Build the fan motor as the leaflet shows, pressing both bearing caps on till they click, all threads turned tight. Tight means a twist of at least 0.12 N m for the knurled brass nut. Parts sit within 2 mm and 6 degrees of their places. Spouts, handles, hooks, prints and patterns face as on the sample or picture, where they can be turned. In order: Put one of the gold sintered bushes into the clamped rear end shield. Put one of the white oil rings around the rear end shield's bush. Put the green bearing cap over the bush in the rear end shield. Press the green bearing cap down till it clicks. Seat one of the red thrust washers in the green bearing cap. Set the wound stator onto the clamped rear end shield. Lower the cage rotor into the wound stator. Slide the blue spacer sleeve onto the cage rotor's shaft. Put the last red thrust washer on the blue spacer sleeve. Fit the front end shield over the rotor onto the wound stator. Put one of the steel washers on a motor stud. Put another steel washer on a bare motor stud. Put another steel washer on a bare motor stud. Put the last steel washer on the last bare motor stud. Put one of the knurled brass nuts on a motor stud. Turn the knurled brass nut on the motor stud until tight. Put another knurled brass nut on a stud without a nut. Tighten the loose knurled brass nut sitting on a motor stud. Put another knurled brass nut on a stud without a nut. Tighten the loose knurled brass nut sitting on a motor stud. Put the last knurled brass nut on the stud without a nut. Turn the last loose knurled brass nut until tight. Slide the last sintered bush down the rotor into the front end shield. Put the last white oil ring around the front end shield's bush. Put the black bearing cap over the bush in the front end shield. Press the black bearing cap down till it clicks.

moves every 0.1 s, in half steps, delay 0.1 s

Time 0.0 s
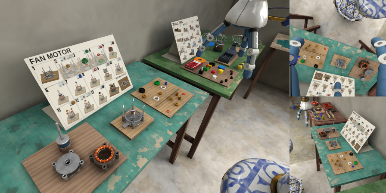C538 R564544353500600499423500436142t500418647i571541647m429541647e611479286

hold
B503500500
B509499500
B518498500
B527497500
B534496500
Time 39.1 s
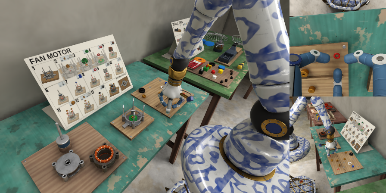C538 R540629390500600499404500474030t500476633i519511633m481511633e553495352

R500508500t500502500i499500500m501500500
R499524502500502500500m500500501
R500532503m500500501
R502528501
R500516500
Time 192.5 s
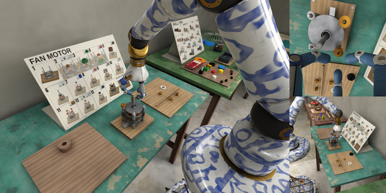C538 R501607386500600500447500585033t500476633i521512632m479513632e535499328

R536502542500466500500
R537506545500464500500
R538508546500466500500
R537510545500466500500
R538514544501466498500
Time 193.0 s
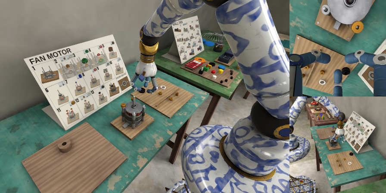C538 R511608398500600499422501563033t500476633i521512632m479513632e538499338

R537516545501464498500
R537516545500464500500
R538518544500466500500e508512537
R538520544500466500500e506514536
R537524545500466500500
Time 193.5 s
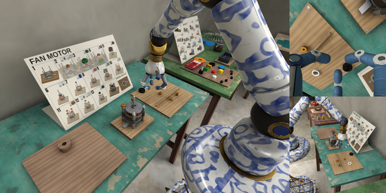C538 R520613409501600499407501537033t500476633i521512632m479513632e540501347

R538526546502466501500
R536530542502466501500
R533530540500468500500
R529534535500472500500
R524534529502478501500
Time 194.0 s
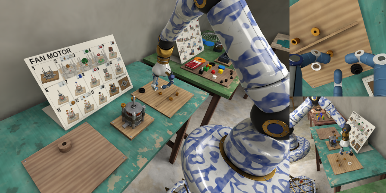C538 R530622422500600499400500504033t500476633i521512632m479513632e544507361

R516532519502486501500
R509528511500492500500
R504520505
hold
hold
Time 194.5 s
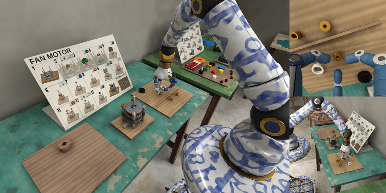C538 R532628425500600499400500497033t500476633i521512632m479513632e545510366

hold
hold
R500516500
R500532500
R500532500
R500522500
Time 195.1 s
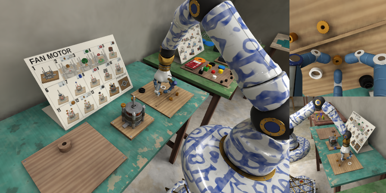C538 R532633425500600499400500497033t500476633i521512632m479513632e544512368

hold
hold
hold
hold
Rt500505500i496498500m504497500
hold
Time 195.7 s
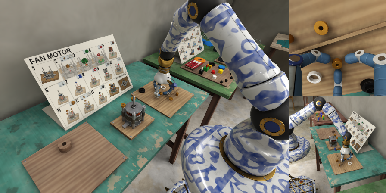C538 R532635425500600499400500497033t500476633i521512632m479513632e544514369

Rt500505500i496498500m504497500
Rt500503500i496498500m504497500
Rt500503500i496498500m504498500
Rt500503500i496498500m504498500
Rt500504500i496498500m504498500
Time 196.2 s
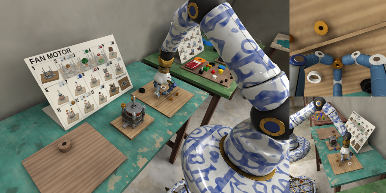C538 R532635425500600499400500497018t500483633i515509633m486508633e544514369

Rt500500499i499499499m501499499
Rt500501498i497498497m504498497
Rt500503497i494496495m506496495
Rt500505497i493496495m507496495
Ri494497496m506497496
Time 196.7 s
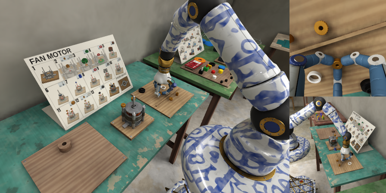C538 R532635425500600499400500497015t500483632i513508631m487507632e544514369

R500500500i495497497
hold
hold
R500486497502498501500
R495468489503496500500
R487456469501490498500e498466462
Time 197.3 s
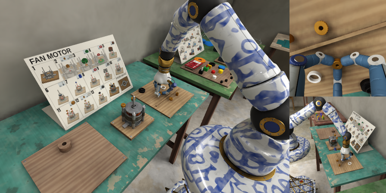C538 R532634425500600499400500496015t500484632i513508631m487507631e544513368

R477450450498484499500e498458450
R469446432498478499500e504452439
R465446421500472500500e508448433
R460448414500470500500
R460452411498470499500
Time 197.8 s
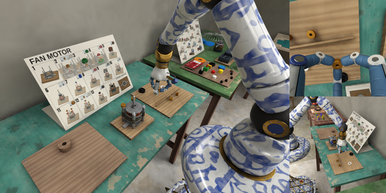C538 R525619408500600501403500477015t500484632i513508631m487507631e546498350

R458456410498470499500
R458460410498470499500
R460466411498472499500
R463472418498474499500
R467480428497476500500
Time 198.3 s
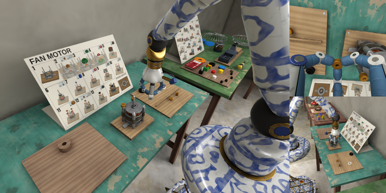C538 R514608383501600501413501451015t500484632i513508631m487507631e551489335

R474492443497480500500
R482504463500486500500
R489510478500492500500
R495508489
Ri496495497m505497497
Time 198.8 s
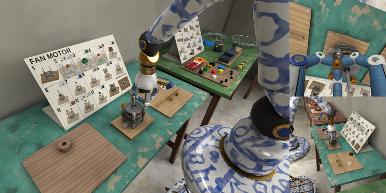C538 R509607372501600500420501440015t500484632i513508631m487507631e552488331

hold
hold
R502506501
R502512501
R500514500
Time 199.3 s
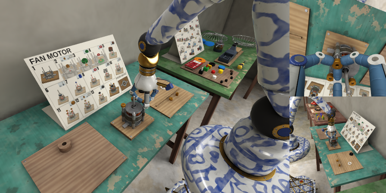C538 R509608372501600500420500440015t500484632i514507631m487507631e552488332

R500512500
R500510500
R500510500500504500500i495497497
R500506500500520500500e489506495
R500502500500540500500
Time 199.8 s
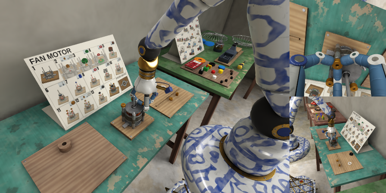C538 R509612372501600500420500441015t500484632i514507631m487507631e549490333

R500500500500568500500
R502500501499584502500
R500500500499558502500
R500500500500520500500
hold
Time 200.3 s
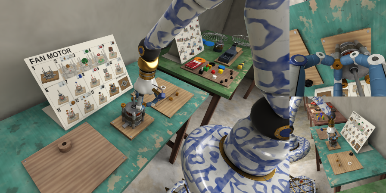C538 R509612372500600499400500491015t500484632i514506631m487508632e547491330

Ri494498497m504495497
Rt500503498i495499498m503496498
Rt500501499i498499499m501499499
Rt500499500i501500500m500501500
Rt500499500m499501500
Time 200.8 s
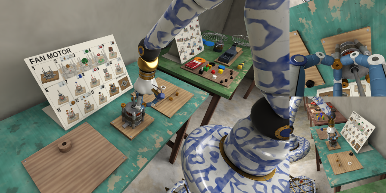C538 R509612372500600500400500491018t500482632i515507632m486509632e547491330

Rt500498500i502501500m498501500
Rt500498500i502501500m498501500
Rt500496500i503502500m497502500
Rt500497500i503502500m497502500
Ri502502500m497501500
Ri501502501
Rt500500501m498500501
R502494501
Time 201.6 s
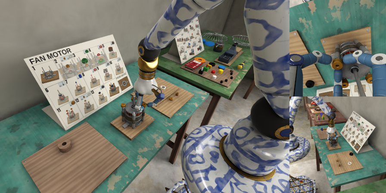C538 R509612372500600500400500491027t500478632i519510632m482511632e547491330

R504488501
R517490497i500501500
R530496489
R532500479
R526502470m501499499
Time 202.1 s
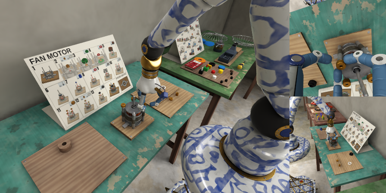C538 R512610371500600500400500491028t500478633i519511633m480512633e550489329

R514502463m505498498e509492480
R495502465
R477502477m507500498
R469502493m507505500
R466502513m504507502
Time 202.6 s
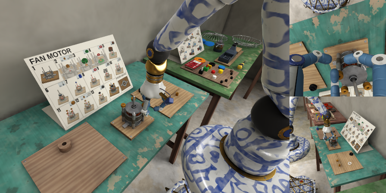C538 R514610364500600500400500492026t500478633i519511633m480505630e553487325

R472502529m500507503
R485504538m497507504
R500502539m493505504
R519502521m493504504
R532500500m496499501
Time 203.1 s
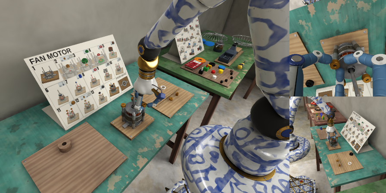C538 R509610372501600499400501491027t500479633i519511633m484514633e548490329

R533500481m498497500
R526500470m501496499
R515502462m505494497
R496502463m508496497
R477500477m509498497
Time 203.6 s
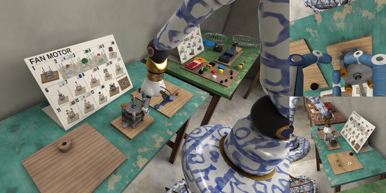C538 R516610367500600500400500492031t500478633i519511633m474510634e553487327

R467502491m508501498
R465502512m505504500
R472502529m501505502
R485502538m499508504
R499502536m496509505
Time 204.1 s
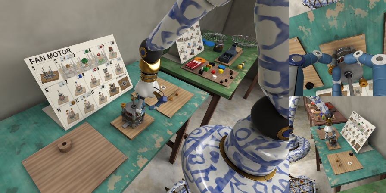C538 R509610368501600500400501491022t500479633i519511633m488506628e549489328

R516502519m494508506
R529504501m491506506
R534504483m490503507
R529506469m491501506
R514508463m492499506
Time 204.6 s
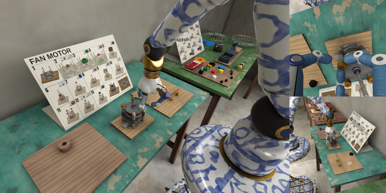C538 R514610369500600500400500491029t500479633i519511633m483517631e553487328

R499510467m494497506
R483510479m497498505e482508487
R474510492m498497505
R470510511m500499505
R474510526m500501505
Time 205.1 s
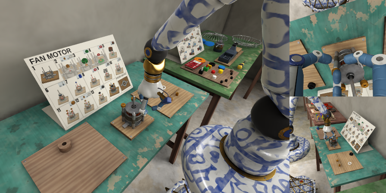C538 R511609365500600501400500491028t500478633i519511633m479509632e551488325

R485508536m497504506
R499508536m493506507
R517506521m490507508
R529506503m488507509
R533508484m486506508
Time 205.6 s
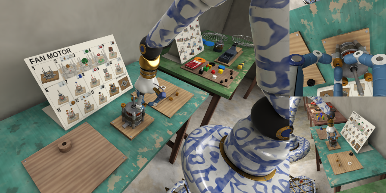C538 R511610371500600500400500491024t500479633i519511633m487511631e550489328

R528510471m487504508
R515512464
R501512467
R486512478m493498506
R473514493m495497506
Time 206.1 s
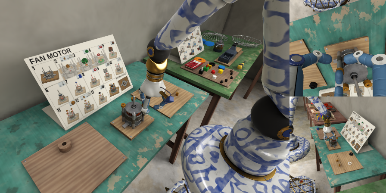C538 R515609365499600501400499491031t500479633i519511633m478516633e554486326

R469514513m496499505
R473512528m496502506
R486510537
R501508537m491506508
R518508523m488507508
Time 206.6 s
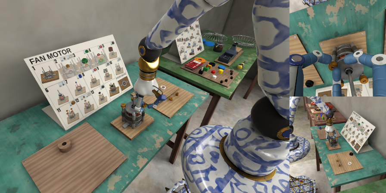C538 R509610370500600500400500491024t500478633i519511633m485507631e549489328

R530508502m487507508
R533508484m484504508
R530512472m486502507
R518514464m490498507
R505516465m495493506
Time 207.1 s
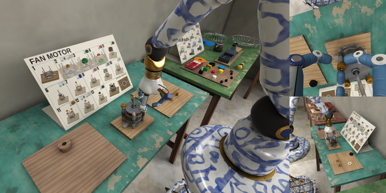C538 R514609369499600501400499491034t500479633i519511633m476522634e553487327

R488516475m502490504
R480518486m508487502
R484518491m513489501e467516499
Rm514491501
Rm516494500
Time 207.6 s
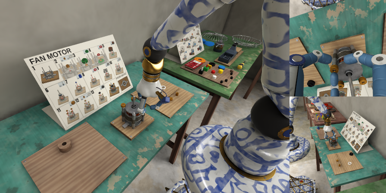C538 R511609365499600502400499491036t500478633i519511633m466509635e552487324

Rm518495500
Rm520496499
Rm522496498
Rm521497497
R501512498m512501498
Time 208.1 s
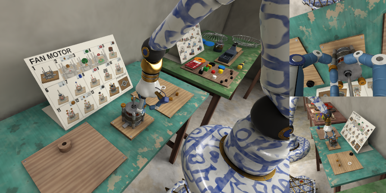C538 R511609365499600501400499491027t500479633i519511633m479504633e552487325

R490504515m505504499
R482502529m501506501
R486502537m497507502
R501502537m493506503
R519502521m489504504
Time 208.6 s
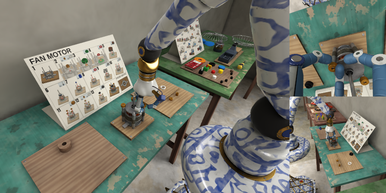C538 R509610370500600500400500491021t500479633i519511633m496511629e548490328

R534502504m485501505
R538502488m483496505
R534504475m484490504
R522506469m487484503
R509506470m492479502
